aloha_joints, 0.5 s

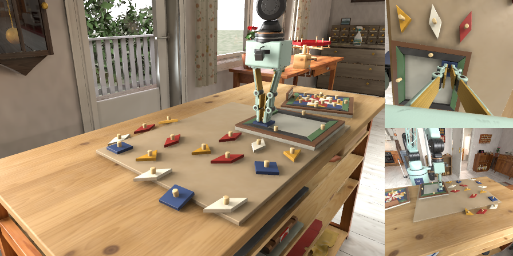R joints -24 33 122 0 26 -66, 607 260 891, 0 0 -100, 100 0 0, 11. Torso joints 84. Camera 152 1123 1198, 63 -70 -35, -75 -67 -2
[-0.422, 0.572, 2.123, 0.003, 0.447, -1.153, 0.06, 0.084]

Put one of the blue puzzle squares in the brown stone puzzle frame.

[-0.423, 0.582, 2.121, 0.002, 0.438, -1.152, 0.00, 0.084]
